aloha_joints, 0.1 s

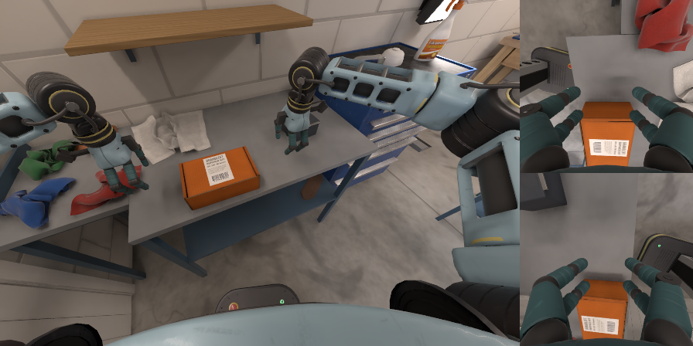R joints 102 38 -97 93 -85 84 40, 529 -138 144, 14 4 -99, -95 -27 -14, 49, tips 19 -33 131, 19 33 131, -19 33 131, -19 -33 131. L joints 107 68 -100 112 -82 93 60, 435 287 143, 0 -1 -100, 96 27 0, 66, tips 19 41 125, 19 -41 125, -19 -41 125, -19 41 125. Torso joints 642. Base. Head -6 52. Camera 128 -6 515, 61 -7 -79, -10 -99 0
[1.867, 1.184, -1.737, 1.962, -1.424, 1.618, 1.041, 0.59, 0.019, 0.041, 0.125, 0.019, -0.041, 0.125, -0.019, -0.041, 0.125, -0.019, 0.041, 0.125, 1.786, 0.657, -1.688, 1.626, -1.491, 1.465, 0.692, 0.44, 0.019, -0.033, 0.131, 0.019, 0.033, 0.131, -0.019, 0.033, 0.131, -0.019, -0.033, 0.131, 0.642, 0.000, 0.000, 0.000, -0.105, 0.908]

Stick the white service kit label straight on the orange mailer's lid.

[1.869, 1.190, -1.737, 1.955, -1.428, 1.631, 1.029, 0.59, 0.019, 0.041, 0.126, 0.019, -0.041, 0.125, -0.019, -0.041, 0.125, -0.019, 0.042, 0.125, 1.786, 0.656, -1.688, 1.624, -1.491, 1.465, 0.692, 0.45, 0.019, -0.032, 0.131, 0.019, 0.033, 0.131, -0.019, 0.033, 0.131, -0.019, -0.033, 0.131, 0.642, 0.000, 0.000, 0.000, -0.104, 0.907]
